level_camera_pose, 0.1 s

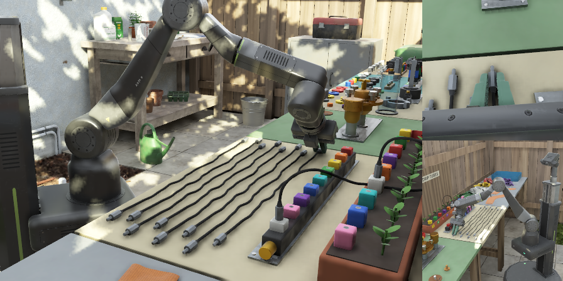R 309 388 1262, 34 71 62, 88 0 -48, 12. Base. Camera 405, 0 28 96, 100 -1 0
R577597565534571562588500452012 B500500500

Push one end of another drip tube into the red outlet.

R577596565534571562588499452000
